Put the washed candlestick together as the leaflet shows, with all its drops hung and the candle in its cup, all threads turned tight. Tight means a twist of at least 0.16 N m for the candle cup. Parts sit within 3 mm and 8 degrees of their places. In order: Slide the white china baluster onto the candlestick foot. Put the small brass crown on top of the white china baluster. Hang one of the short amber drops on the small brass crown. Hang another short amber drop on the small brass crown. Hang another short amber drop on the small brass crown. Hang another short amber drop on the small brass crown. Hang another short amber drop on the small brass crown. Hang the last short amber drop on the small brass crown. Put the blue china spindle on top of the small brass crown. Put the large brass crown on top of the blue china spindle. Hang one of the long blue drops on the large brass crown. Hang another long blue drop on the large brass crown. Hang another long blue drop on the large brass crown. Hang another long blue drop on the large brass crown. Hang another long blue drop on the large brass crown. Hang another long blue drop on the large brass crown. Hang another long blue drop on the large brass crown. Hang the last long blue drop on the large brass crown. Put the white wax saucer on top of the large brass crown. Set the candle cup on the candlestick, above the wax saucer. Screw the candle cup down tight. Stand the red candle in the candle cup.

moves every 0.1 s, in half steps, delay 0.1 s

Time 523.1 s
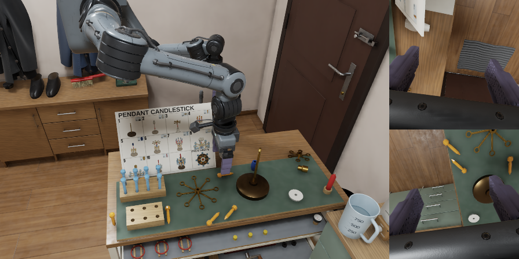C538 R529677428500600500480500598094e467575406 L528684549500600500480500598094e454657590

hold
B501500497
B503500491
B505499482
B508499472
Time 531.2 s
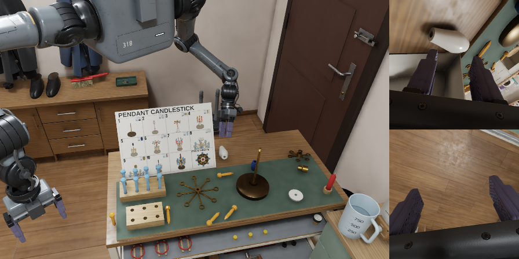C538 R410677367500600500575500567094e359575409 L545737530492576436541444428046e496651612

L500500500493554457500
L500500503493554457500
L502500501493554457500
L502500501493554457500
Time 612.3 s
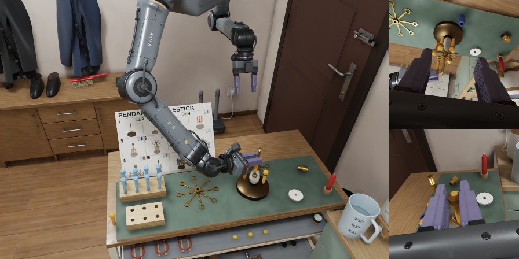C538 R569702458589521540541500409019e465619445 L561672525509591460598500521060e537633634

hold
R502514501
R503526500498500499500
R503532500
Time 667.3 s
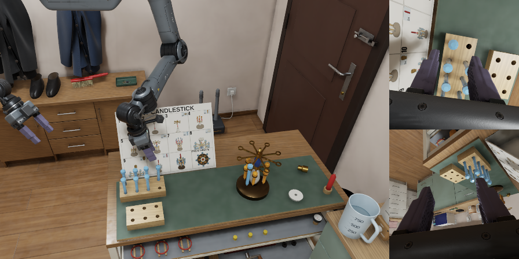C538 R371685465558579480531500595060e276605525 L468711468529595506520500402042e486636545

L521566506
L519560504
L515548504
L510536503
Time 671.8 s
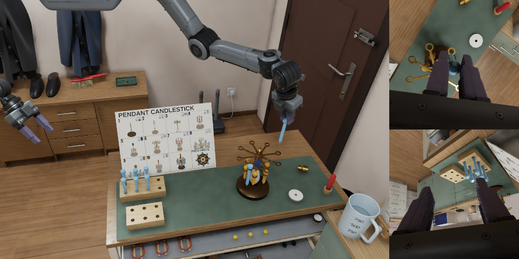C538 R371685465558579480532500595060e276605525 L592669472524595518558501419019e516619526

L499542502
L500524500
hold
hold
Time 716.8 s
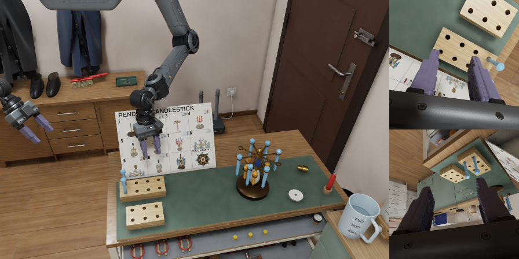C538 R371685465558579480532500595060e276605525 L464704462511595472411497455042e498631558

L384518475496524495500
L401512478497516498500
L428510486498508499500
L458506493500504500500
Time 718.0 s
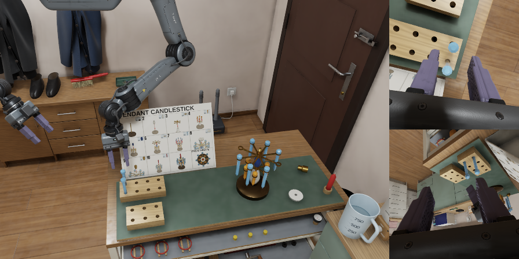C538 R371685465558579480532500595060e276605525 L438714455509594468404499471042e493633535

L507560480e474504481
L505548484
L504536488
L502524491
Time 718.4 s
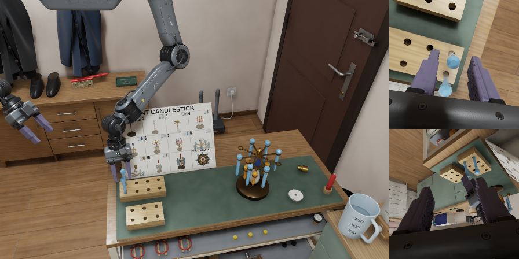C538 R371685465558579480532500595060e276605525 L439726451509594468404499471042e488634531

L502512497
hold
hold
L500498500500500500468
hold
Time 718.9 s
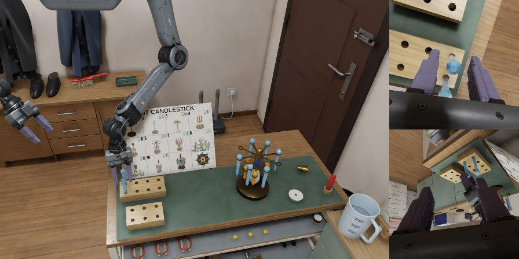C538 R371685465558579481531500595060e276605525 L440728450509594467404499471042e486634530

L500500500
hold
hold
hold
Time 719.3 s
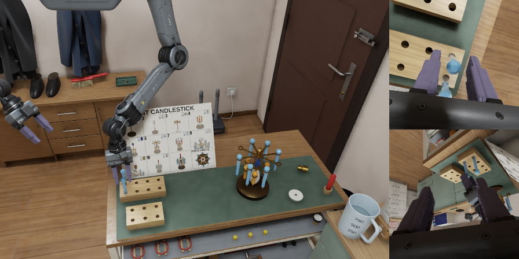C538 R371685465558579481531500595060e276605525 L440728450509594468404499471030e486634530

hold
hold
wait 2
L500482500
L500460500
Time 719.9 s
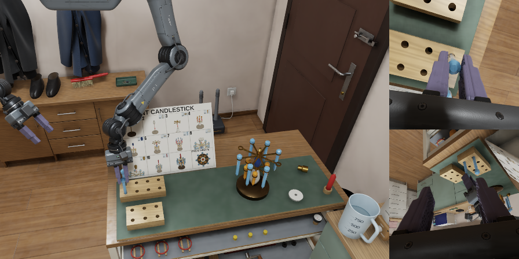C538 R371685465558579480531500595060e276605525 L440728450509594467404499471019e486634530

L502448501
L508442503500498500500
L538438503502490501500
L570438503503480502500e519500552
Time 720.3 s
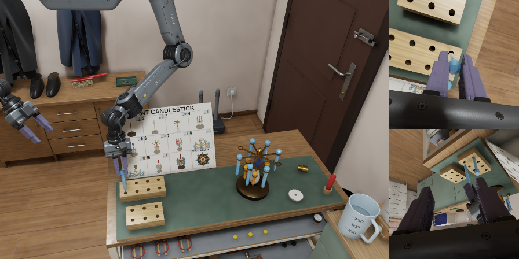C538 R370685465558579481531500595060e276605525 L441716451509594467405498469019e491634533

L596442505505474504500
L611446506506468505500
L623450503505466504500
L623454503505466504500
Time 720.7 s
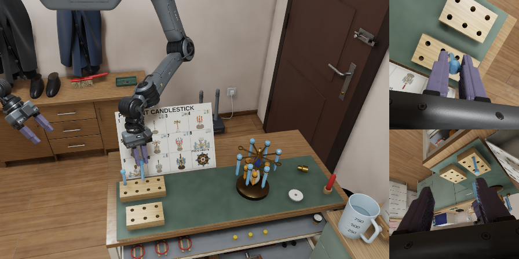C538 R371685465558579481531500595060e276605525 L463703451512596473414497450019e493634546

L624456506504464501500
L624460506504464501500
L625462504504464501500
L625462504504464501500
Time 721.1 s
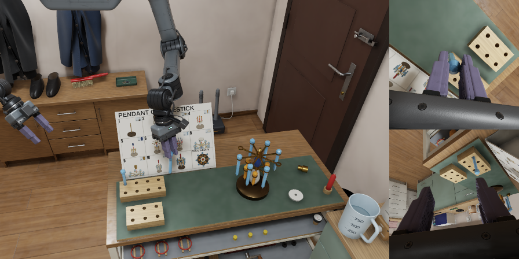C538 R371685465558579481531500595060e276605525 L491693453516597480430497429019e484636553

L625462504503464500500
L625464504503464500500
L626466503504464498500
L624466501502464497500
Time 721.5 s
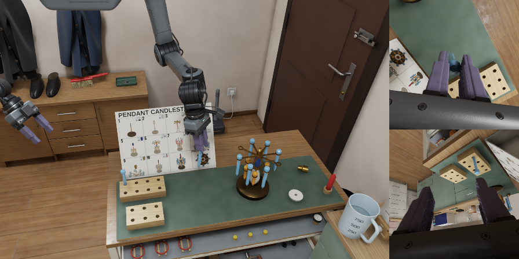C538 R371685465558579480532500595060e276605525 L519685454520597487452499412019e479638546

L627466501501464496500
L628470504500464497500
L628472504501464496500
L629474505501464496500
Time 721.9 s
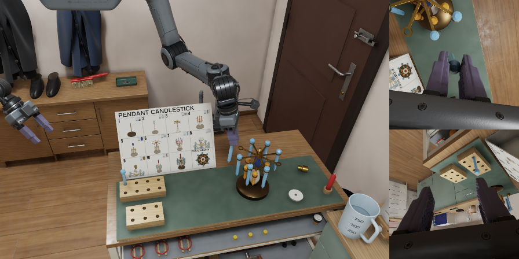C538 R371685465558579480532500595060e276605525 L547679455524597495478500402019e488635536

L630476503499464494500
L628480504499464494500e571460466
L622490505500466493500
L608502504500470493500
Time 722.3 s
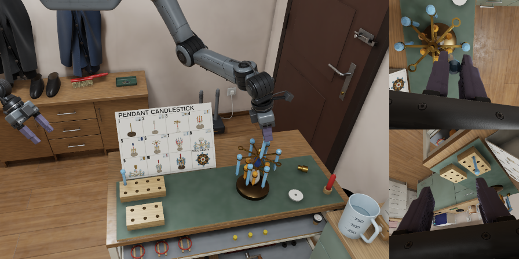C538 R371685465558579480532500595060e276605525 L575674455528596502506501400019e503627527

L575514504499480494500
L537524501498490496500
L510520500500496497500
hold
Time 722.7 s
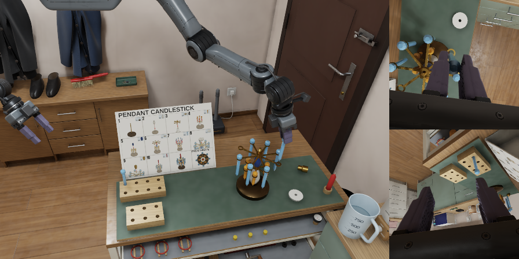C538 R371685465558579480532500595060e276605525 L589677456530595506519500402019e514619521

hold
L498502499
hold
L500502500
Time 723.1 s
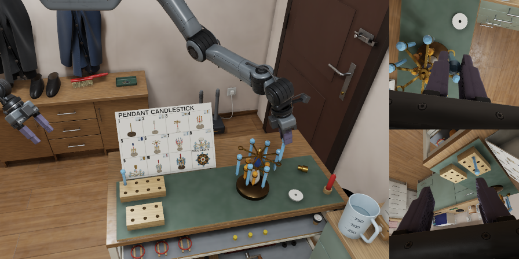C538 R371685465558579481531500595060e276605525 L589678456531595506519500402019e514619521

L500510500499500502500
L500520500
L498524499
L500528500
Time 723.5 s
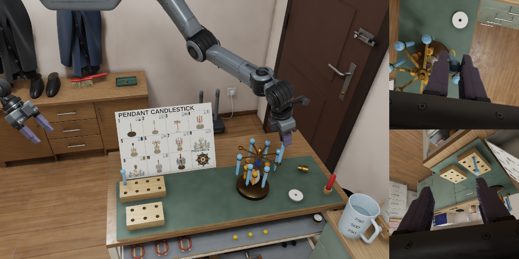C538 R371685465558579480531500595060e276605525 L589681456530595506519500402019e514619521

L500540500
L500552500
L498560499
L500564500
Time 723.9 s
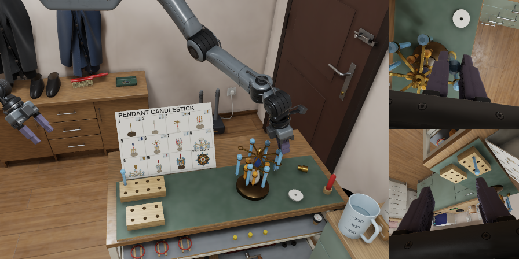C538 R371685465558579480532500595060e276605525 L589690456530595506519500402019e514618519

L501562498
L501554498
L500540500
L500524500
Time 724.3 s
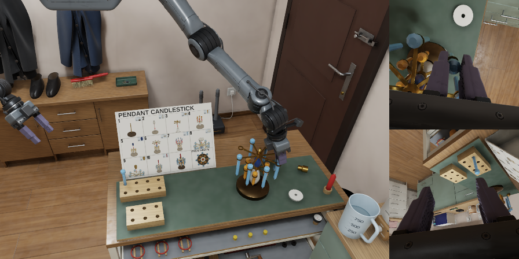C538 R371685465558579480532500595060e276605525 L589703456530595506519500402019e516613512

L500512500
hold
hold
hold
L500500500500500500515
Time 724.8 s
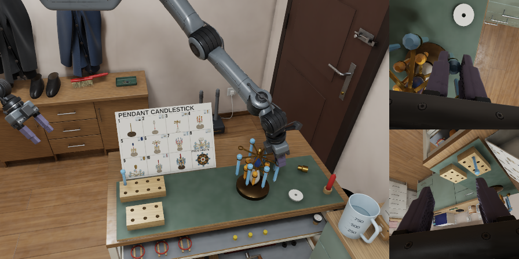C538 R371685465558579481531500595060e276605525 L589706456530595506519500402019e516611509

hold
hold
hold
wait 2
L498494499
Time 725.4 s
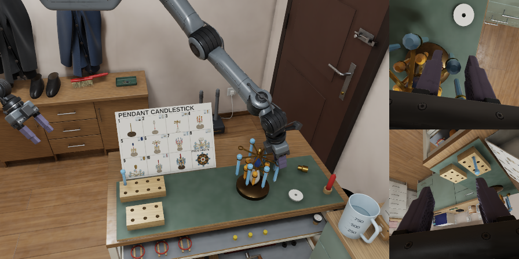C538 R371685465558579480531500595060e276605525 L589706456530595506519500402034e516611509

L494484498
L487466498500500500508
L480446497e479540544
L460444497500504503500e469544547
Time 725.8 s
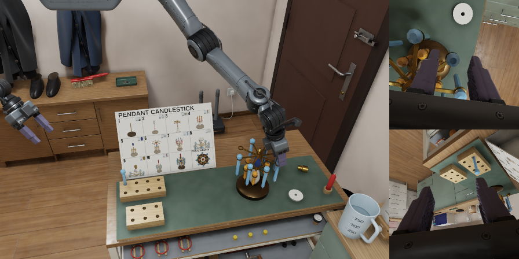C538 R371685465558579481531500595060e276605525 L587700455531595506519500402042e515615514

L427458500502512507500e458550549
L398476506506520509500
L377492507504526511500
L365504506505528514500
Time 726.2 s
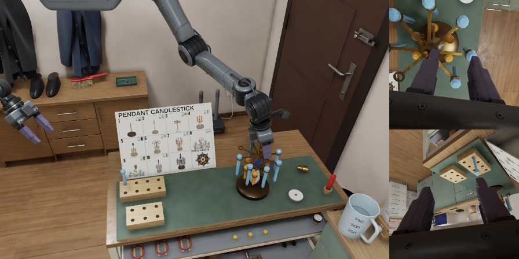C538 R371685465558579481531500595060e276605525 L570692456527596504508502400042e506626525

L364512507505528514500
L365514506503528512500
L364516507503528512500
L362520506503526512500
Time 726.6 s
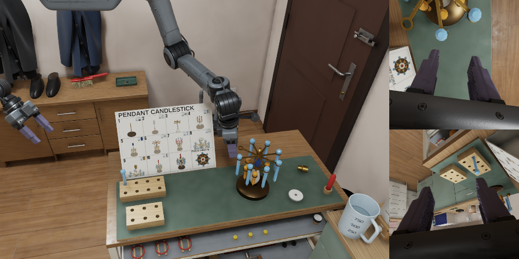C538 R371685465558579481531500595060e276605525 L540694458519598502487504401042e490634535

L364520505502526511500
L365520506502526511500
L367522507502524511500
L367522507500522510500
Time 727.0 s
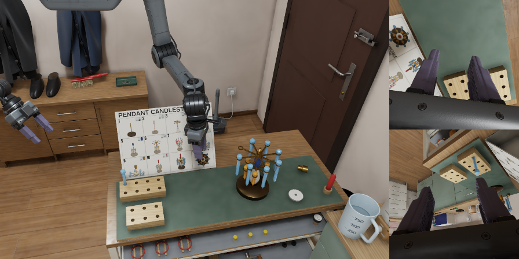C538 R371685465558579481531500595060e276605525 L510698459511599500467504406042e477638543

L367520507498522509500
L367520507500522507500
L367520507500520507500
L367520507500518507500
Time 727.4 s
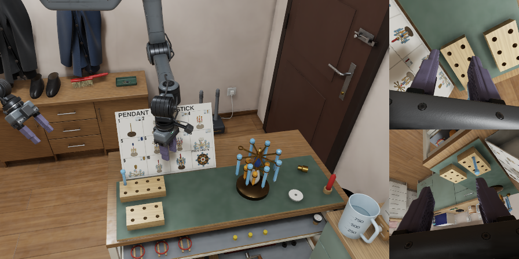C538 R371685465558579481531500595060e276605525 L481702461506600499452502413042e470639550

L367518507500516507500
L372518506500512507500
L374516507499510504500
L392512506499506504500e494500491
